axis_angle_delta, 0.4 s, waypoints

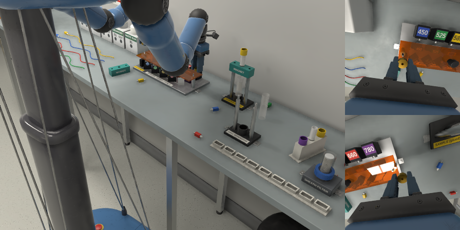R 606 -33 127, 1 -2 -100, -23 -97 1, 26. L 670 336 133, 0 0 -100, -18 -98 0, 24. Base. Camera -565 -799 824, 65 50 -56, 61 -79 0

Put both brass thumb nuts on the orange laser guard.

right position: 1.5 2.8 0.4; rotation: 0.03 0.03 1.00 12.5; gripper: 0.0
left position: 0.0 0.0 0.0; rotation: -0.18 0.37 -0.91 0.1; gripper: 0.0
base: 0.0 0.1 0.0
